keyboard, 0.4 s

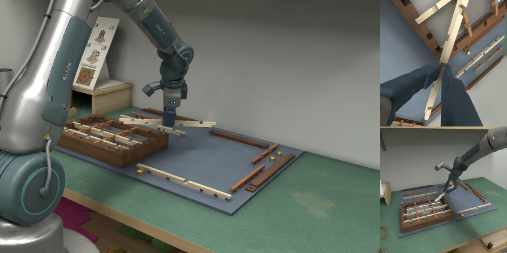R -43 397 1225, -6 91 41, -8 -41 91, 8. Base. Camera 506, 2 32 95, 100 -6 0

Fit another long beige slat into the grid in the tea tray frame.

> a84 w43 i1 e21 x8
